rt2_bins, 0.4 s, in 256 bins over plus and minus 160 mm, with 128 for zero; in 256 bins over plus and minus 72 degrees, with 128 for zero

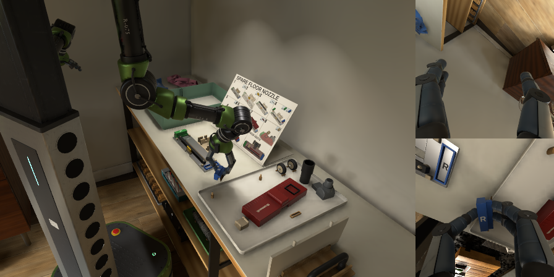R 271 -426 854, -1 -5 -100, 12 -99 5, 19, tips 0 -18 144, 12 19 146, -12 19 146. L 282 427 1053, 33 35 -88, -94 6 -33, 126, tips 0 75 145, 12 -74 147, -12 -74 147. Base. Camera -496 -797 1529, 74 41 -53, 50 -86 2

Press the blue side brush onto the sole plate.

0 164 161 128 128 128 91 245 128 128 128 128 128 128 128 128 128 128 128 128 128 128 128 0 128 128 128 128 128 128 128 128 128 128 128 128
